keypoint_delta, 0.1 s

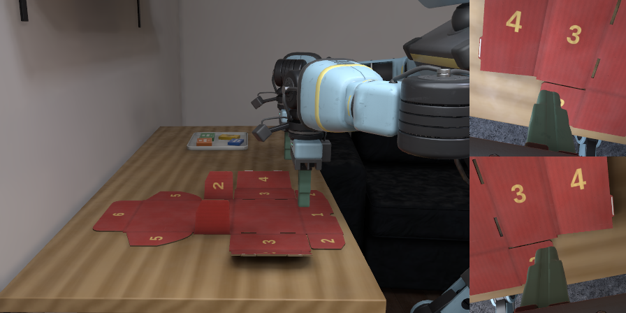R 136 304 1240, -1 100 0, 3 0 100, 0. L 127 305 883, 0 100 0, 4 0 100, 0. Base. Camera 404, 0 24 97, 100 1 0

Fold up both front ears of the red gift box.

R533534514504501506504499515 L533535483501501489501499489 B500500500
